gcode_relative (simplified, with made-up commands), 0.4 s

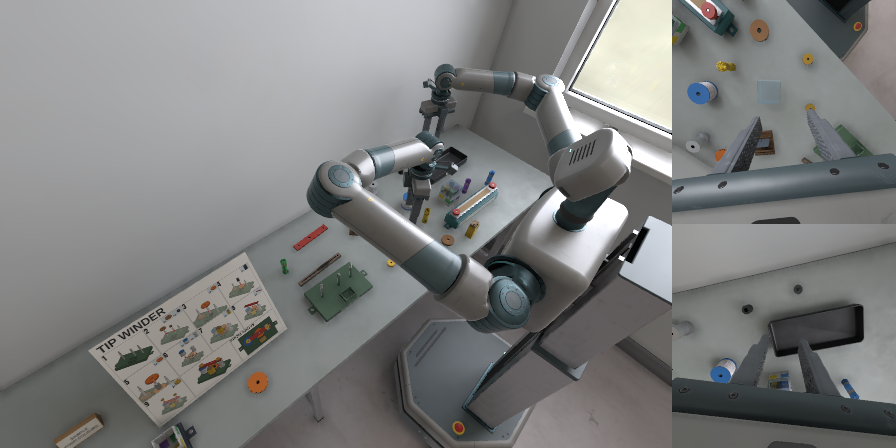R 625 -397 180, -1 1 -100, -46 -89 0, 46. L 434 6 209, 0 1 -100, -68 73 0, 71. Base. Camera 77 724 1077, 44 -45 -77, -72 -69 -1

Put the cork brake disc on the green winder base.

T1 G91 G1 X3.5 Y-4.0 Z-1.8 A-0.3 B0.3 C-0.6 S46.3
T2 G91 G1 X-49.0 Y-70.2 Z-27.6 A0.0 B0.1 C15.6 S71.5
